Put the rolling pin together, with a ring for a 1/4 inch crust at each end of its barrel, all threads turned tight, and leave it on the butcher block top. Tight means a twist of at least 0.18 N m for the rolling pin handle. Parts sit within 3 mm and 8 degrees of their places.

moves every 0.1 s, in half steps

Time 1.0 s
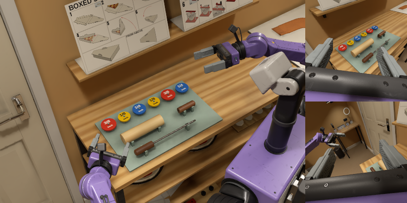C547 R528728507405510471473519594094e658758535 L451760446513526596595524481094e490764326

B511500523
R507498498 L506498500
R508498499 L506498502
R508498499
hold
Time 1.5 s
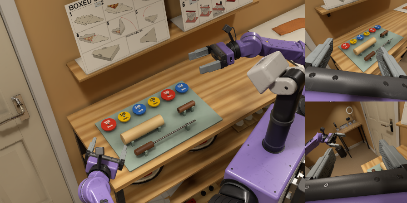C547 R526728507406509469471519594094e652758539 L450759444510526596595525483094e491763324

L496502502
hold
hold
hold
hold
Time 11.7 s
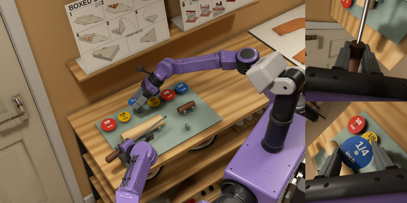C547 R464810538430564469487531594063e584760545 L449808472449562559545578456027e470747362

R488436444458500533500 L365454430536478526500
R488440444457500534500 L359460433536478526500
R486442440457500534500 L361464437536480523500
R486444440457502534500 L368468441534480522500
R487446436458502533500 L392472451528484519500
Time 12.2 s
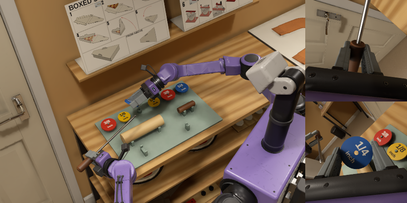C547 R461800527419540456479550584063e589770546 L425801461434541563537591480027e474755347

R487448436458502533500 L419480462521488516500
R487450436458500533500 L452488476
R487452436458500533500
R487460438458500533500 L491496495
R488470441458500533500e491612450
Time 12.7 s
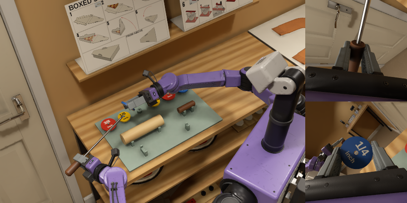C547 R458790514414506450466567566063e590784543 L415798456428531563531594490027e475757344

R488482447458502533500e486618437
R488492453461502532500
R491498465468502525500
R493502475476502519500
R496502486485502511500
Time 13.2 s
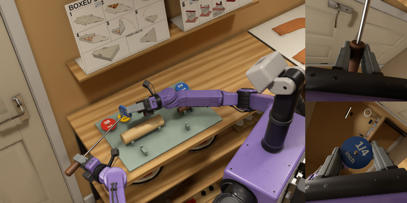C547 R456788506415480452454573551063e587803532 L415798456428531563531594490027e475757344

R499502492492500506500
hold
R501498498499500502500
hold
hold
R501502496
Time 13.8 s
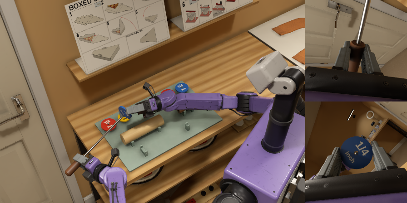C547 R456788505415477453453573550063e586806529 L415798456428531563531594490027e475757344

R502502491501498498500
R501504490
R498502490
R495502488
R489502485
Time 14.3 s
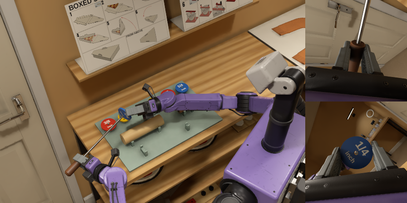C547 R455789503415478452453573549063e586805529 L415798456428531563531594490027e475757344

R486502480
R481502476
R478504470
R475504468
R475504468
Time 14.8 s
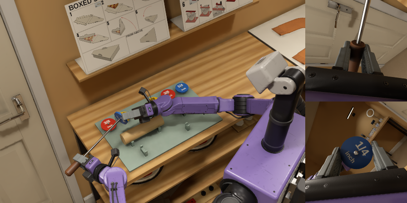C547 R451790498415478452453573549063e582806526 L415798456428531563531594490027e475757344

R480504474
R486502483
hold
hold
hold
hold
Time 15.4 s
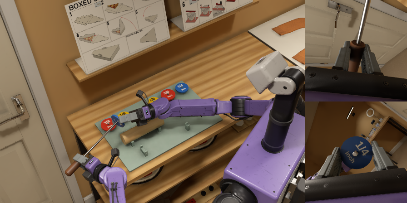C547 R449790496415478452453573550063e580806524 L415798456428531563531594490027e475757344

R502500501500500500517
R503500503
R506500505506498500500
R509498508510496498500
R512498513520490496500
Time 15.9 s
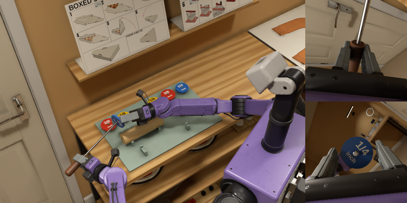C547 R450790496416479451453572551080e580806525 L415798456428531563531594490027e475757344

R517498517529486494500
R520498523538482493500
R521498524542480491497
R520500523545480488500
R517502517545480488500
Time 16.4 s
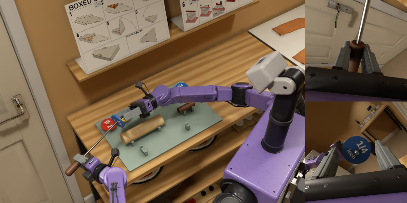C547 R453790500421495439450561561077e580794534 L415798456428531563531594490027e475757344

R512502511545480488500
R509504505545478488500
R507504504546478490500e476422516
R507504504547478488497
R507504504546480490500
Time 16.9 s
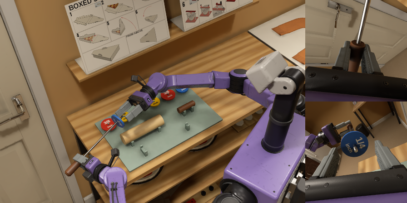C547 R455791501431521431444546569074e577780538 L415798456428531563531594490027e475757344

R506504505546480490500
R506504505546480490500
R508502507545480488500
R508502507545480488500
R508502507545480488497
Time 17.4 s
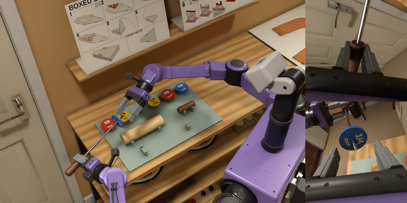C547 R456792502442546432437528573074e572768538 L415798456428531563531594490027e475757344

R508502507546478490500
R506502508546478490500
R508502509547478488500
R506502511546480490500
R506502511545480488500
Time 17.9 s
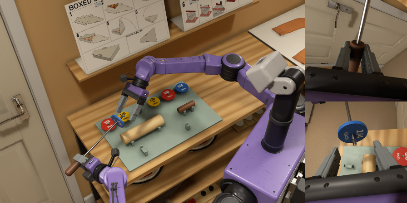C547 R457792504456569443428511569071e566757533 L415798456428531563531594490027e475757344

R506500511540482490500
R505500510535486491500
R505500507527490494500
R505500504517492496500
hold
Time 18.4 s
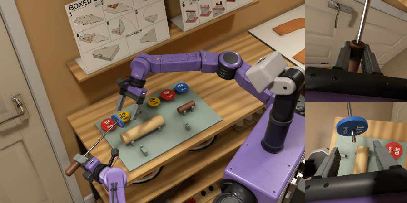C547 R458792505465582455422501563071e561750529 L415798456428531563531594490027e475757344

hold
hold
hold
R505512504500506500500
R512528511500512500500
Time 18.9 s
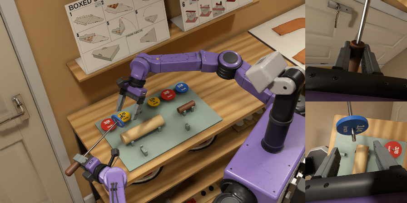C547 R458793505465583457423500563071e561750528 L415798456428531563531594490027e475757344

R526558522500524500500
R538582533501532498500
R545600539501538498500
R548602539503540500500
R542588534501534498500
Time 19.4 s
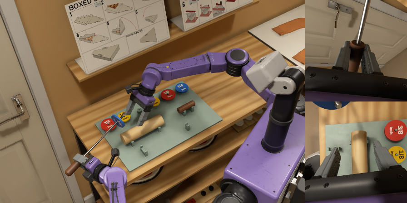C547 R465809512457584466438500579071e571755537 L415798456428531563531594490027e475757344

R531566525500526500500
R521542516500516500500
hold
hold
hold
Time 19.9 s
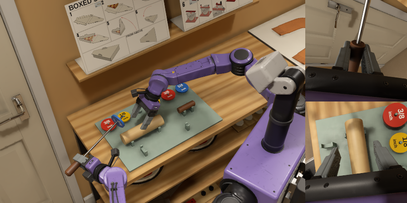C547 R469816515454584470446500584071e576758541 L415798456428531563531594490027e475757344

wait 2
R503508503503500497500
R506520505505500491500
R510540506510500485500
R513556509511502481500
R515566508512500484500
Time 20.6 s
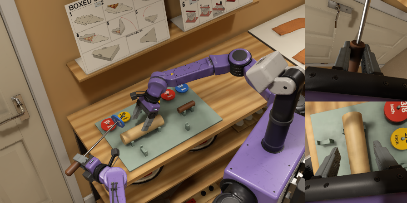C547 R470821515459587474446500584071e574758540 L415798456428531563531594490027e475757344

R515566508509500487500
R510554506
R507540504
R504524501
R502512501500502500460
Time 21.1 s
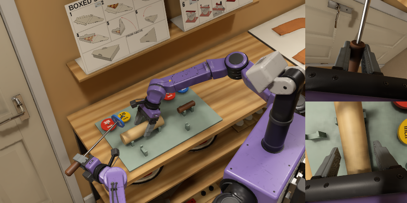C547 R472831517464591477446500584071e572760538 L415798456428531563531594490027e475757344

R500504500500502500460
R500500500500500500460
R500500500500500500490
R500500500500500500490
R500500500500500500490
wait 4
R500488500
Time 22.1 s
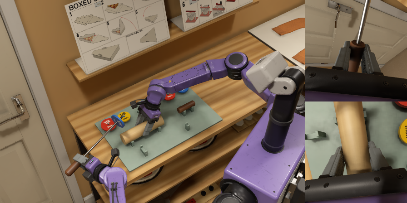C547 R472832516464591477446500584051e572761538 L415798456428531563531594490027e475757344

R502474501
R503448508501496498500
R507424517503492497500
R515404534504482495500
R522394548507474492500
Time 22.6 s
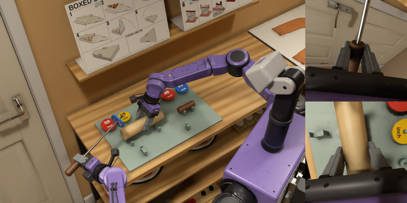C547 R472822519467591477443500582051e573756539 L414798456428531563531594490027e475757344

R524388555508468491500
R520384550508464491500
R511382530508466491500
R499382510507472492500
R489394491505478494500
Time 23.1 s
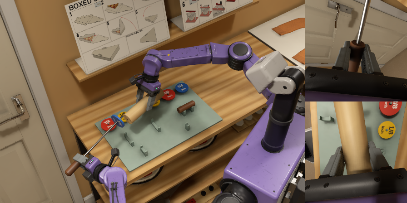C547 R476803527476594476428500570051e572746536 L415798456428531563531594490027e475757344

R482410479504484495500
R481436476
R484460478
R492480485
hold
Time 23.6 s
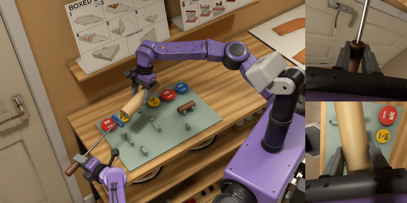C547 R472789523481595476422500563051e567740530 L414798456428531563531594490027e475757344

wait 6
R503496500
hold
hold
hold
R500496497
R498496496
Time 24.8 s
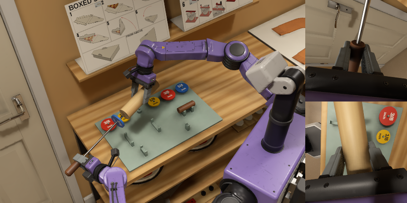C547 R472789523481595476422500563051e567740530 L415798456428531563531594490027e475757344

R495496493
R495498490
R492498488
R489500485
R489500485
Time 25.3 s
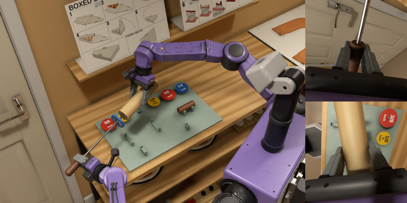C547 R471789521481595476422500563051e565740529 L415798456428531563531594490027e475757344

R491500486
hold
hold
hold
hold
R500498497 L506496508
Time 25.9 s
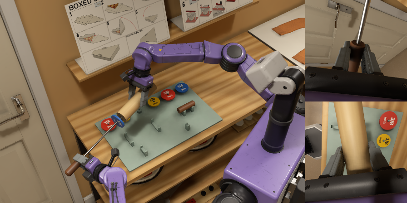C547 R469789519481595476422500563051e564740528 L415798456428531563531594490027e475757344

R497498492 L514496517
R492500488 L528492535e487504524
R489500482 L540490548e484500534
R484502478 L549490559
R484502476 L554488566
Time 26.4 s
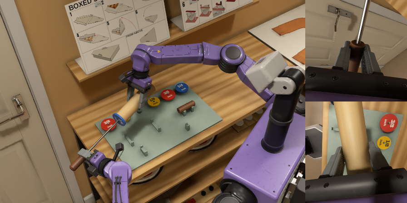C547 R468789517481595476422500563051e562741526 L419797463428531562531594490027e473757349

R483500474 L559486570
R481500473 L560486571
R481502473 L560486571
R481502473 L560488571
R481502476 L557488568
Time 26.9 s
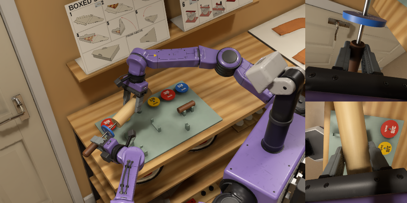C547 R464790512481595476422500563051e558742522 L430795476428531563531594490027e469754361

R483500477 L553488564
R486500483 L543490554
R490500484 L534492540
L524494527
R497498492 L515494516
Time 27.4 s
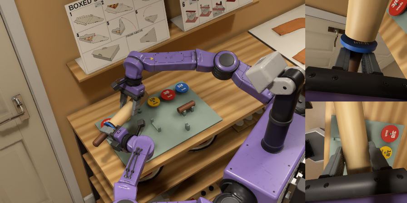C547 R461791509481595476422500563051e556743519 L438794486428531563531594490027e467751372

hold
R500498497500498500500
hold
hold
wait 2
R501498496500500500521
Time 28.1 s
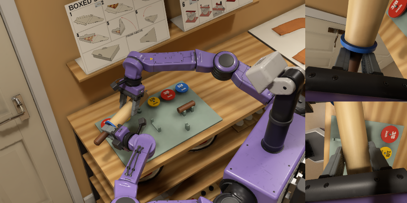C547 R461791509481595476422500563051e555743519 L439794487428531562532594490027e467751374

R501496496
R503484500499502502500
R506468505499506502500
R512442513500510503500 L503496500504500498500
R520422523500516503500
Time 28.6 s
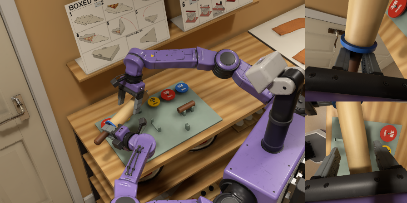C547 R461785509479595476424500565072e556741519 L439794487428531562531594489027e467751374

R533420542499520504500
R550434562499526504500
R565458583497528503500
R578478600497530503500 L502498501
R584490608499530504500e600486574 L504504498504500498500
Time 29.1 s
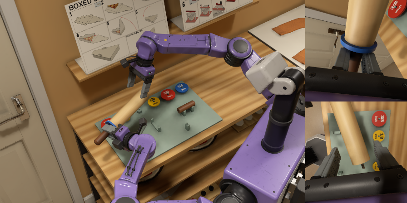C547 R472775523472594479437498578072e568735529 L439794487428531563531594489027e467751374

R587498610498530506500e604492569 L505510494507500495500
R585510606498532506500 L509520487512500492500
R583526602496532505503 L514530481516500488500
R579548595497532503500 L518538476519500485500e499540467
R576566590497530503500 L520542475521500482500
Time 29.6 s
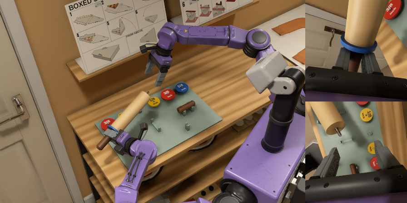C547 R487779543465592485455498589075e588735541 L441799485430530565537593497027e467755371

R571582586499530504500 L518546473523498483500
R569590582499532504500 L519546472524498481500
R569594582499532504500 L519546472523498483500
R569594582499532504503 L521546473523500483500
R569594582497532503500 L520544475523500483500
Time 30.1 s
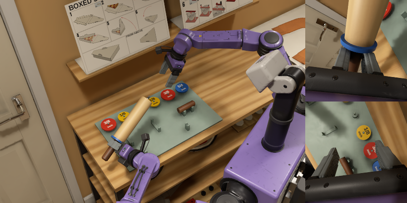C547 R501797559460591491474498597078e604743548 L445808480433528569547588510027e468762365

R569594582496532505500 L518542476520500483500
R568596583498532506500 L513534479517500486500
R568594583498530506500 L512526484512500489500
R568592580499530504500e553546504 L506514490508500494500
R565586575499528504500
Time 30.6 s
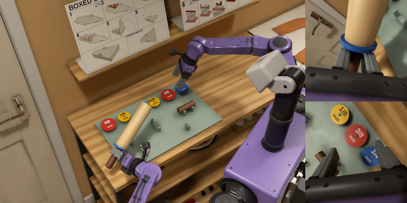C547 R514815575456590498495499600078e616751550 L447814476435527571554583517027e469767361

R552570562500524503500
R540552545500518503500
R524532527
R514516515500506500500 L501498498
L501498498504500498500
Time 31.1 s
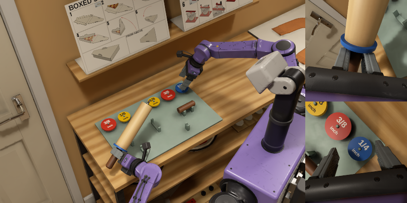C547 R520823583455589503504499600078e621756550 L447814476435527571554582518027e469768360

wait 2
R501500498
hold
R500508500
R497518503
R496534505
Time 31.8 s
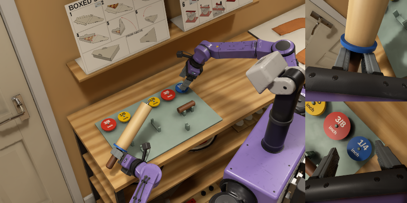C547 R520825583455589503505499600078e620756550 L447814476435527572554582518027e469768360

R496546507499500502500
R496552507
R499552504
R500542503
R500530500
